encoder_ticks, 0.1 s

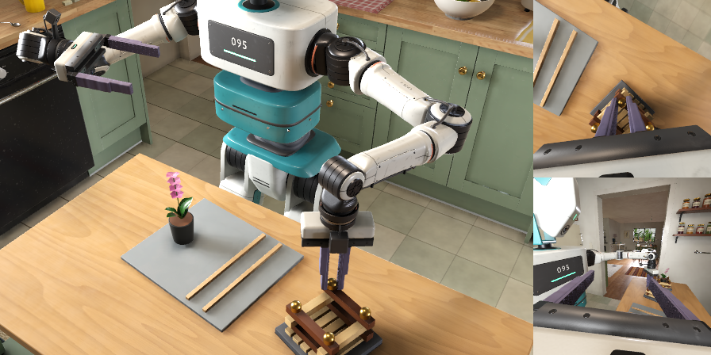R joints 63 37 -37 89 -36 82 -48, 412 -54 383, -37 93 -7, 93 35 -13, 128. L joints 77 74 -72 91 -94 95 -126, 446 469 94, 0 0 -100, -61 79 0, 20. Torso joints 398. Base. Camera 1130 837 952, -62 -48 -61, -61 80 -1
2769,2473,1632,3061,1637,2983,1504,128,2927,2887,1224,3081,983,3133,613,20,398,0,0,2048

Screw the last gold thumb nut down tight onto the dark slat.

2769,2473,1632,3060,1638,2984,1503,128,2928,2885,1225,3081,983,3135,598,14,398,0,0,2048
